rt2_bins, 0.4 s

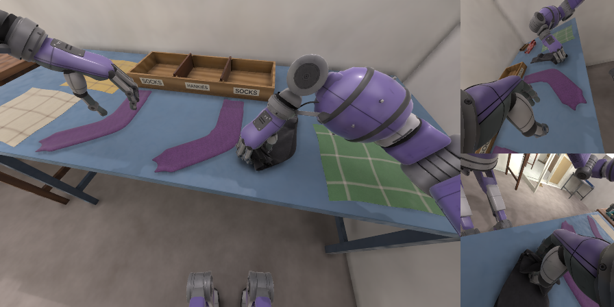R 447 -79 17, 5 -12 -99, -38 92 -13, 29, tips 15 27 123, 21 71 125, 4 72 125, -13 70 122. L 502 270 143, 0 0 -100, -40 92 0, 50, tips 15 -14 124, 21 -79 125, 4 -79 125, -12 -79 122. Base. Head 0 54. Camera 196 0 374, 59 0 -81, 0 -100 0

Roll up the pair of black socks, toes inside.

0 127 132 128 125 126 128 190 128 127 129 128 127 129 128 127 128 128 126 128 128 128 128 128 128 128 123 128 128 128 128 128 128 128 128 128 128 128 128 128 128 128 128 128
